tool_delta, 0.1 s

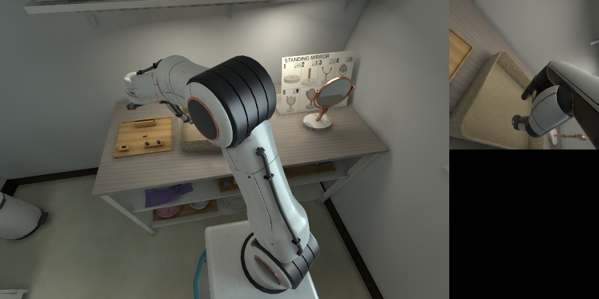R -148 572 617, 43 90 1, 8 -5 100, 24, tips 21 35 176, 21 99 178, 9 61 105, -14 57 94, -31 56 84. Base. Camera 1526, 0 80 60, 100 0 0

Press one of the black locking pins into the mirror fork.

R551487492502498501499t500500500i500499500m500500500l500500500 B500500500
